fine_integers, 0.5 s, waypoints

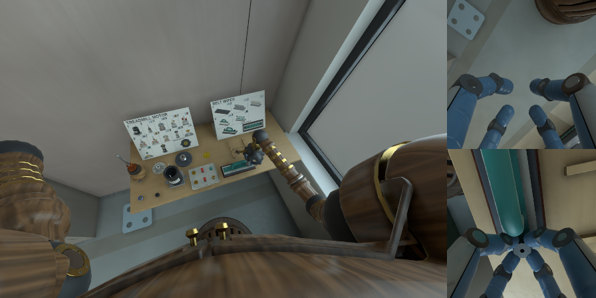R 534 -287 875, 0 0 -100, 66 -75 0, 19, tips 0 -19 178, 20 -2 178, 3 20 178, -19 2 178. L -8 594 1174, 0 0 -100, 0 -100 0, 40, tips 0 30 179, 30 0 179, 0 -29 179, -30 0 179. Base. Head -10 58. Camera 101 -10 1799, 52 -10 -85, -18 -98 0
53382,-28672,87476,-29342,-11146,-82,1937,0,-1907,17801,2014,-179,17836,277,1989,17839,-1859,223,17812,-779,59420,117384,31386,-52,22,3951,0,2979,17911,2958,4,17865,-2,-2932,17873,-2957,5,17863,0,0,0,-1822,10130

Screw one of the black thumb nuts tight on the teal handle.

53418,-28621,87134,-30058,-9305,3,434,0,23,16676,-897,230,15932,-238,-1011,15939,945,-374,16011,-758,59395,117402,31384,-51,19,3997,0,2986,17932,2991,4,17879,-2,-2968,17888,-2989,5,17876,2,3,0,-1822,10130
